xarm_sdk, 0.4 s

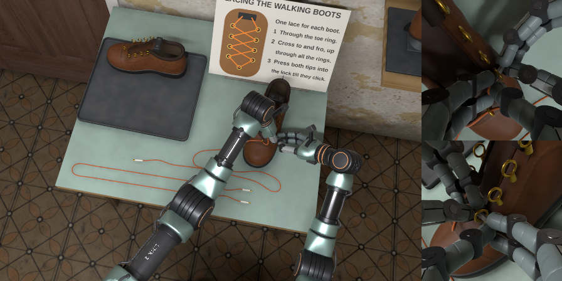R 701 -42 843, 26 80 -55, 80 -49 -35, 0, tips 0 -5 144, 12 4 145, -12 5 146. L 697 -3 862, 14 -23 -96, -67 -73 8, 0, tips 0 6 147, 12 -5 148, -12 -5 148. Base. Camera 142 16 2144, 35 11 -93, 32 -95 1
right.set_servo_cartesian([701.4, -41.7, 843.0, -147.4, -49.6, 32.1])
right.set_gripper_position(0)
right.move_thumb(0.0, -5.1, 144.4)
right.move_index(11.5, 3.7, 145.3)
right.move_middle(-11.5, 4.8, 145.7)
left.set_servo_cartesian([697.2, -2.9, 862.0, 175.3, -14.7, -41.4])
left.set_gripper_position(0)
left.move_thumb(0.0, 6.3, 147.0)
left.move_index(11.5, -5.4, 148.2)
left.move_middle(-11.5, -5.0, 147.9)
base.move(0.0, 0.0, 0.0)

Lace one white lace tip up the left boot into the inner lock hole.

right.set_servo_cartesian([701.6, -41.3, 842.6, -147.3, -49.6, 32.1])
right.set_gripper_position(51)
right.move_thumb(0.0, -12.4, 145.3)
right.move_index(11.5, 11.3, 146.4)
right.move_middle(-11.5, 11.4, 146.8)
left.set_servo_cartesian([697.3, -2.7, 861.8, 175.3, -14.7, -41.4])
left.set_gripper_position(2)
left.move_thumb(0.0, -0.7, 143.9)
left.move_index(11.5, 2.1, 145.1)
left.move_middle(-11.5, 0.5, 145.4)
base.move(0.0, -0.2, 0.0)
